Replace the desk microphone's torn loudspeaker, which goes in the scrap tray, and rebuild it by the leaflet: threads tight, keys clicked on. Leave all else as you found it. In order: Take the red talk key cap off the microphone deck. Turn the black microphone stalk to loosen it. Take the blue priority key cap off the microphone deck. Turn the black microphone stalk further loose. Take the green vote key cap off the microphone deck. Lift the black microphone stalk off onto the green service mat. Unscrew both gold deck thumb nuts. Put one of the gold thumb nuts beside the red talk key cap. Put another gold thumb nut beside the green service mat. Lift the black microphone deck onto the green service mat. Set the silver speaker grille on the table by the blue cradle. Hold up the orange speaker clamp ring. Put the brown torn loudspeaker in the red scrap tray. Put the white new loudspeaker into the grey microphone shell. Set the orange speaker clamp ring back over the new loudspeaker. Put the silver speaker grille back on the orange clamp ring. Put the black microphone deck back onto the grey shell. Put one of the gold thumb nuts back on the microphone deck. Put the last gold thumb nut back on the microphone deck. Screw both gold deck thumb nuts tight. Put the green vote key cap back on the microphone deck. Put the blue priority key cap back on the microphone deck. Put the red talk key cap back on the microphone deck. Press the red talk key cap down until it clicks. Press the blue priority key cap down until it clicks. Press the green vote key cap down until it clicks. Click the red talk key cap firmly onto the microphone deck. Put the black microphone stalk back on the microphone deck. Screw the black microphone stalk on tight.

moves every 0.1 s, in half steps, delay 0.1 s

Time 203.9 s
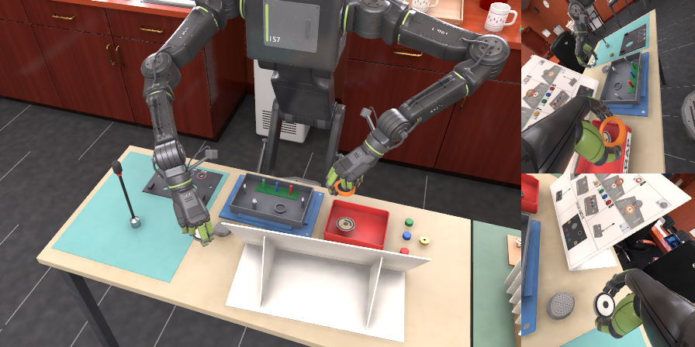C544 R458732437499600501547501412043t515516624i524574625m506575625r490543556l478542551e430667529 L556723468500600501595500532050t515488624i524422625m506422625r490457556l478458551e642647505

R551460533500498500500
R571460542500496500500
R589472551500496500500
R601484557500496500500
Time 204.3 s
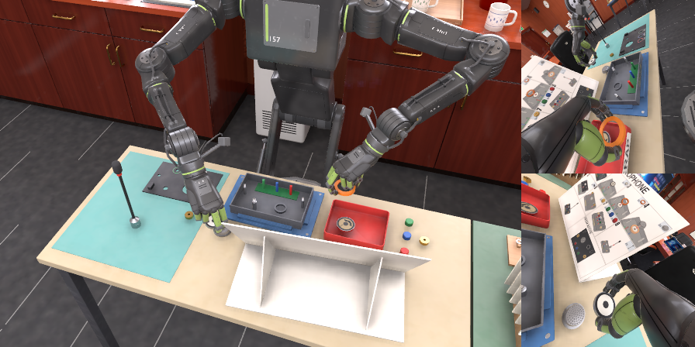C544 R469725443499600500549501413043t515516624i524574625m506575625r490543556l478542551e426663531 L556723468500600501595500532050t515488624i524422625m506422625r490457556l478458551e642646505

R607494559500496500500
R608498562501496498500e519506487
R602498560501496498500
R592496553501496498500
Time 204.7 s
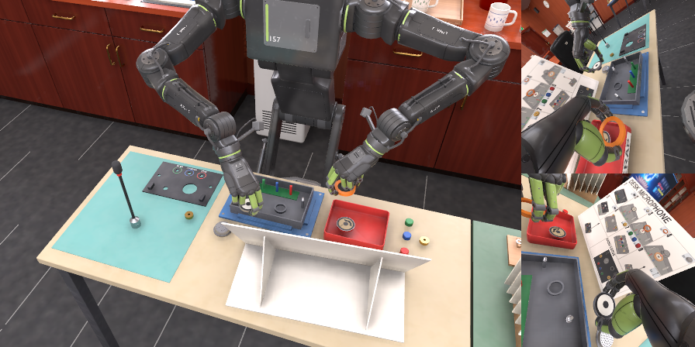C544 R492724455499600500551501414043t515516624i524574625m506575625r490543556l478542551e428664530 L556723468500600501595500532050t515488624i524422625m506422625r490457556l478458551e642646505

R574502544501496498500
R555504533500496500500
R533516520
R513528510
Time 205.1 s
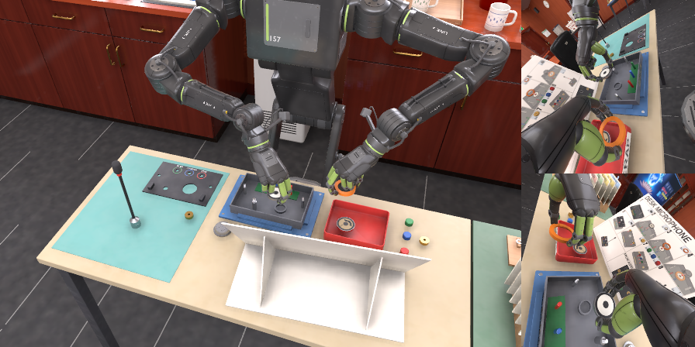C544 R509724464499600500554500416043t515516624i524574625m506575625r490543556l478542551e433667527 L556723468500600501595500532050t515488624i524422625m506422625r490457556l478458551e642646505

R500536504
R498536504
R501530503
R499520502
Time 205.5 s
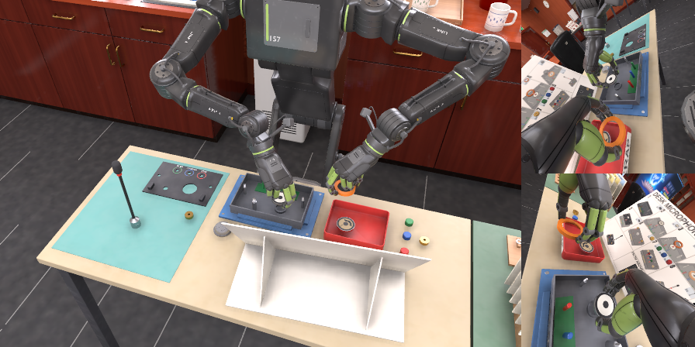C544 R511732465499600500554501416043t515516624i524574625m506575625r490543556l478542551e436672528 L556723468500600501595500532050t515488624i524422625m506422625r490457556l478458551e642646505

R499510502
hold
hold
R498496504t502515498
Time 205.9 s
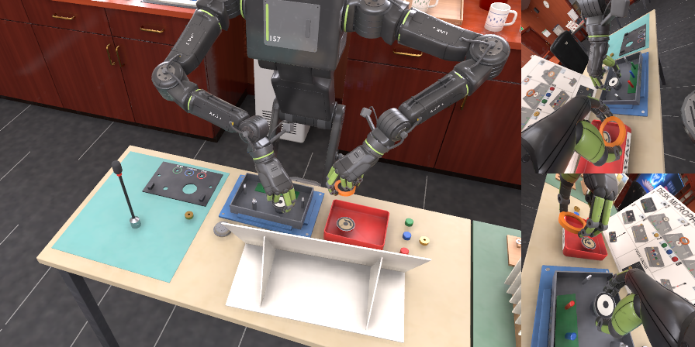C544 R511735465499600500554501416043t515516624i524574625m506575625r490543556l478542551e436673528 L556723468500600501595500532050t515488624i524422625m506422625r490457556l478458551e642646505

hold
hold
hold
R500502504
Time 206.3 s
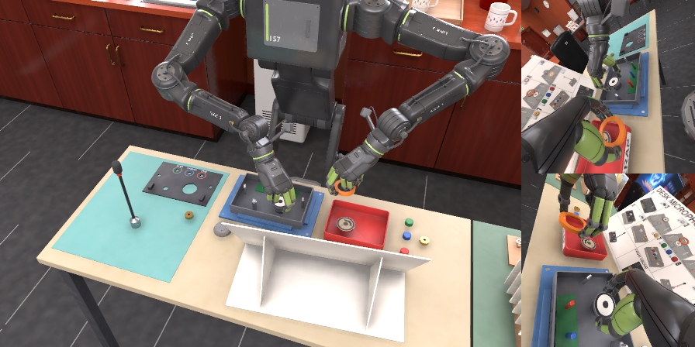C544 R511735465499600500554501416043t516516624i524574625m506574625r490543556l478542551e436673528 L556723468500600501595500532050t515488624i524422625m506422625r490457556l478458551e642646505

R502504505
R502506505
R500504504e502498496
R498504504
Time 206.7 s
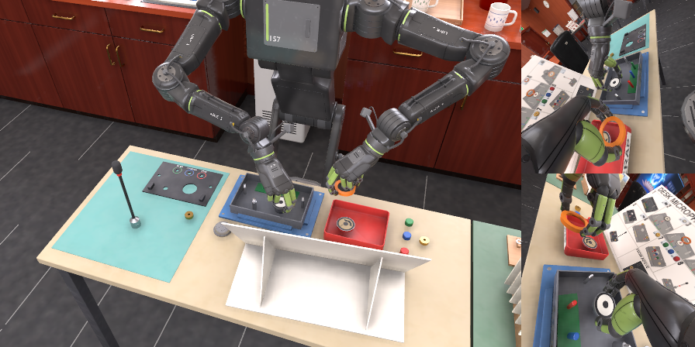C544 R511737466499600500554501416043t516516624i524574625m506574625r490543556l478542551e437674529 L556723468500600501595500532050t515488624i524422625m506422625r490457556l478458551e642646505

R499504502
hold
hold
hold
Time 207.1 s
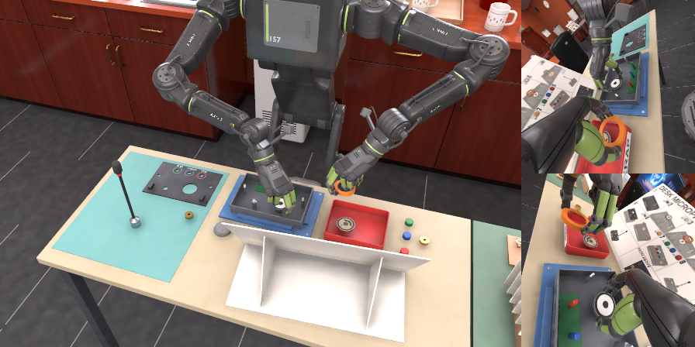C544 R511738465499600500554501416043t516516624i524574625m506574625r490543556l478542551e437674528 L556723468500600501595500532050t515488624i524422625m506422625r490457556l478458551e642647505

R499502502t500508499i500496499m500496499
R499504502t501500500i500499500m500499500 Lt502484498
Rt500498500i500502500m500502500
Rt500496500i500505500m500504500
R498498504t500493500i500509500m500510500r500499502l500499501
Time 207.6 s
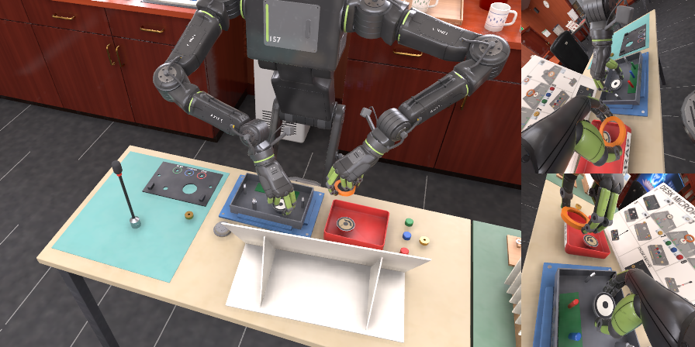C544 R511738465499600500554501416046t516514624i524575625m506575626r490543556l478542551e437675529 L556723468500600501595500532050t516488624i524422625m506422625r490457556l478458551e642647505

Rr500496504l501497503
Rt500498500m500505500r500499505l501498505
Rr500499503
Rt499502500r500500506l500500502
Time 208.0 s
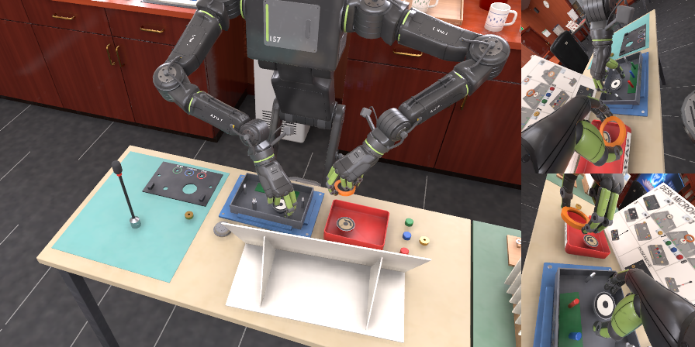C544 R511738465499600500554501416061t516508624i524584625m506584626r490540559l479539554e437675529 L556723468500600501595500532050t516488624i524422625m506422625r490457556l478458551e642647505

Rl500500502
Rr500499504
Rr500500502l500500502
Rl500500502
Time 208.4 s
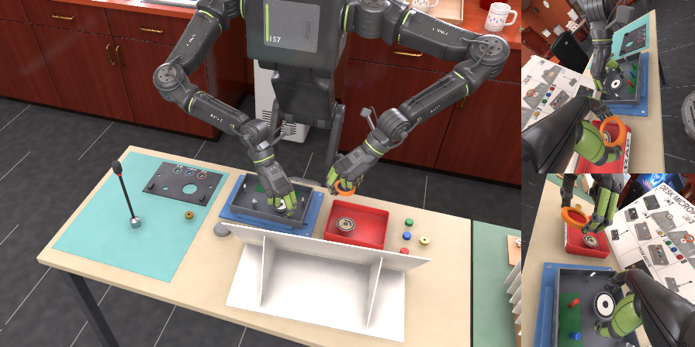C544 R511738465499600500554501416059t515510624i524584625m506584626r490540565l478539557e437675529 L556723468500600501595500532050t516488624i524422625m506422625r490457556l478458551e642647505

hold
Rl501500502
hold
R499496502
R499484502
R499468502 L496498503
R499452502 L481498502t500484498
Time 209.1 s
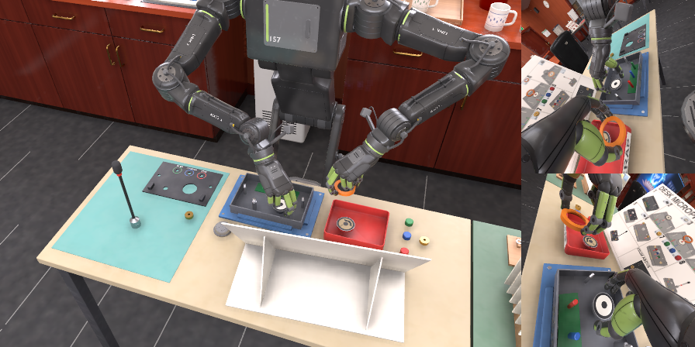C544 R511736465499600500554501416059t515510624i524584625m506584626r490540566l479539560e437674528 L556723468500600501595500532050t516488624i524422625m506422625r490457556l478458551e642647505

R495446502 L462498502
R478456494t500505500i500497500m500497500l500500499 L436496499
R456472486t500503500i500496500m500496500l500500499 L414496499
R432486476t500505500i500497500 L397498498
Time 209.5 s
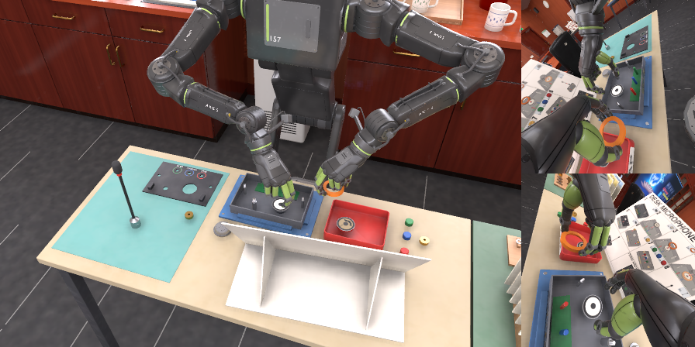C544 R510727465499600500554500416058t515511624i524584625m506584626r490540566l479539560e434669528 L548723468500600501595500532050t515488624i524422625m506422625r490457556l478458551e637648500

R413494470t500499500i500499500m500499500l500500501e463474518 L388498498
R399498465t500500499m500499500 L390498499498498499500
R395496464t500499500 L399500499
R403500467 L420514500e424520464
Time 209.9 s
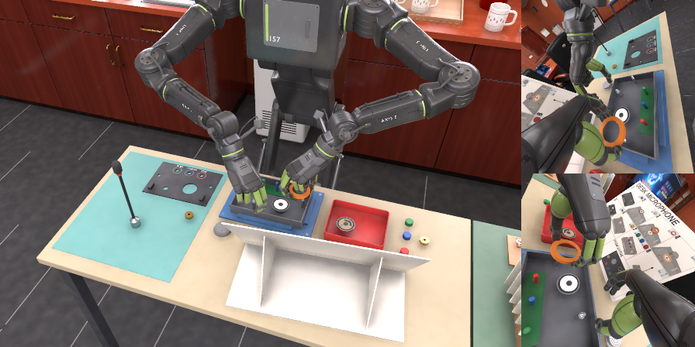C544 R489726457499600500554501416052t515513624i524581625m506580626r490540566l479539560e426664532 L522723467501600501595499532050t515488624i524422625m506422625r490457556l478458551e620654486

R413504470 L444526502
R433516477 L471536502
R456528486 L490540502
R480540495 L502534501
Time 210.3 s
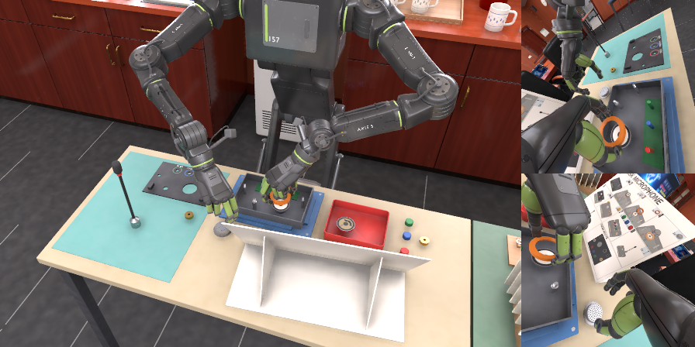C544 R471729451500600500554500416052t515513624i524581625m506580626r490540566l479539560e422664535 L511730466501600501595499533050t515488624i524422625m506422625r490457556l478458551e608659481

R496542500 L504524502
R501534503
R501524503 L501502503
R501512503
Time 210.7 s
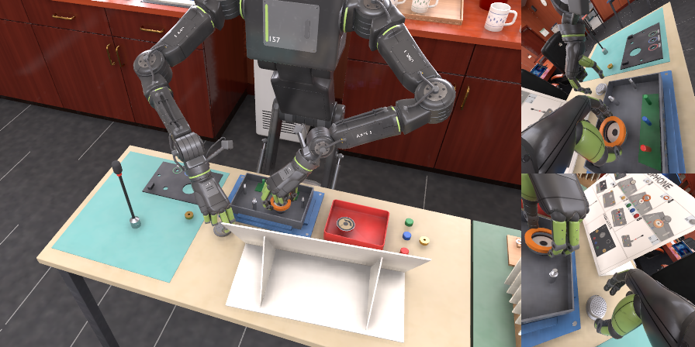C544 R469737450499600500554501416052t515513624i524581625m506580626r490540566l479539560e424668535 L512735466501600501595499532050t515488624i524422625m506422625r490457556l478458551e607662481

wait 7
L501498503
hold
hold
R501502503 L501500503
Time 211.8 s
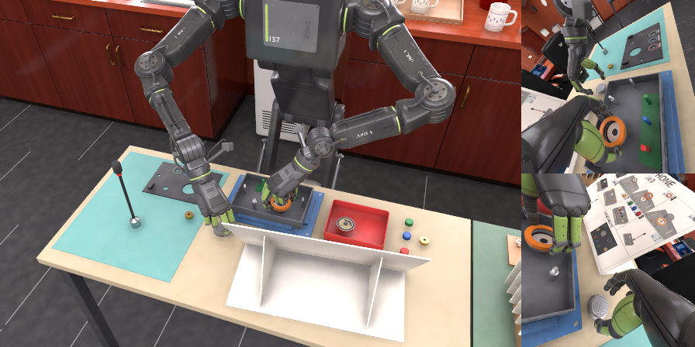C544 R470738450499600500554501416052t515513624i524581625m506580626r490540566l479539560e424669535 L512735466501600501595499533050t515488624i524422625m506422625r490457556l478458551e607662481

R501506503 L503500504499500502500
R502512501 L505502504496500509500
R502516501 L506504505494500517500
R501514503 L505506504496500514500
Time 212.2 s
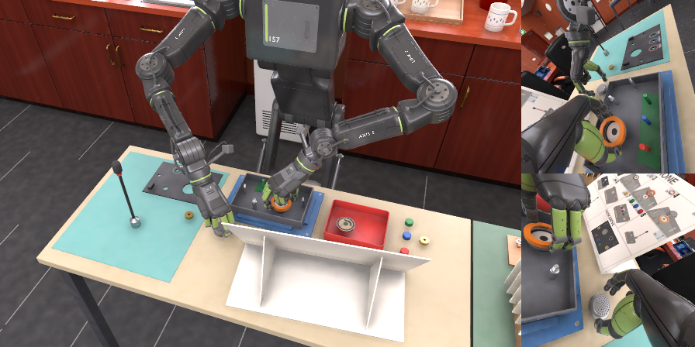C544 R470741450499600500554501416052t515513624i524581625m506580626r490540566l479539560e425670535 L512735467496600499594504532050t515488624i524422625m506422625r490457556l478458551e609663482

R501508503t500505500i500495500m500495500 L501504503497500507500
R501504503
Rt500505500i500495500m500495500 L497500501
Rt500504500i500495500m500494500 L497500501501500498500
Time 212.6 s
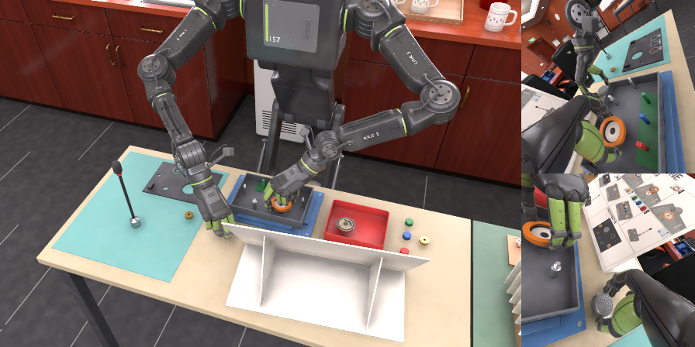C544 R470743450499600500554501416046t515516624i524577625m506576626r490540566l479539560e426671535 L512736467491600497594510532050t515488624i524422625m506422625r490457556l478458551e612665485

R499498502t500504500i500495500m500495500 L497500501502500496500
Rt500504500i500495500m500494500 L497500501503500493500
Rt500504500i500495500m500494500 L496502503503500488500
Rt500501500i500499500m500499500 L498502504503500488500
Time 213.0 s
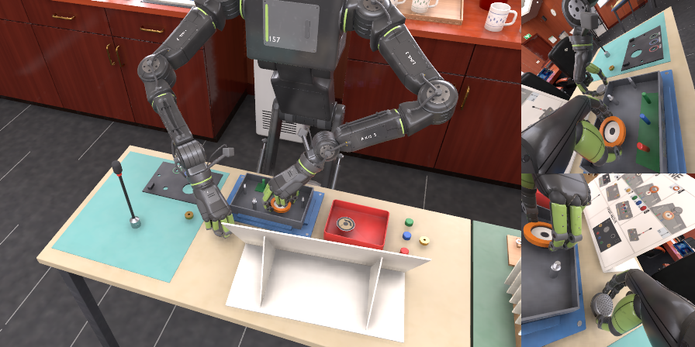C544 R470743450499600500554501416036t515520625i524571626m506571626r490540566l479539560e426671535 L512737467495600499594505533050t515488624i524422625m506422625r490457556l478458551e610665484

Rt500507499i499498500m500498499r500500499l500500499 L499502502502500490500t500488499i499505500m500505499
Rt501513498i499496499m500496498r500500497l501500497 Lt500496500i500502500m500502500
Rt501516496i499493498m500493497 L501500503t500501500i500499500m500499500
R501498503t501515497r500500497 L501500503t500503500i500497500m500497500
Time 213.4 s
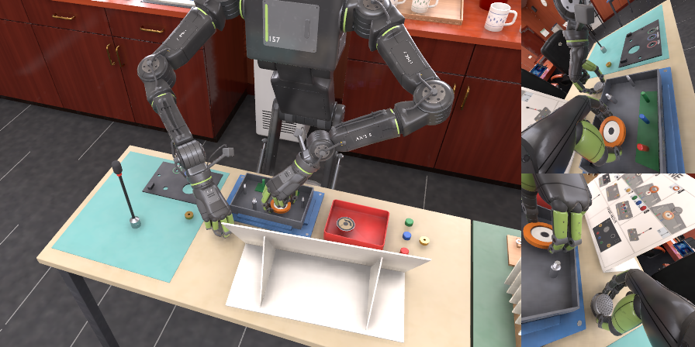C544 R470743450499600500554501416035t515521625i524571626m506570626r490540564l479539558e426671535 L512738467501600500595499532052t515489624i524421625m506422626r490457556l478458551e607664482

Rt501516496i499491498m500491497r500500497l501500497 Lt500505500i500495500m500495500
Rt501515497 Lt500508500i500491500m500490500r500502504l500502503
Rr500500497 Lt500504500i500493500m500493500r500501504l500501503
Rr500500497l500500498 Lt500501500r500502507l501502506
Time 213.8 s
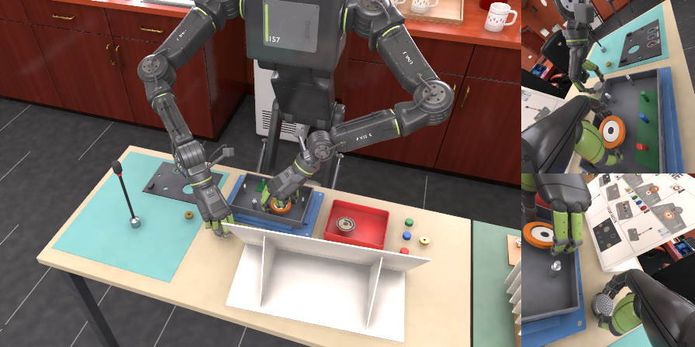C544 R470743450499600500554501416034t515521624i524570625m506570625r490540561l479539555e426671535 L512738467501600500595499533066t515495624i524414625m506414626r490458558l478459552e607664482

Lr500500504l501501502
Rt501516497i499492499m500492498r500501497l500500498 Lr500500504l501502503
Lr500500502l501501503
Lr500500502
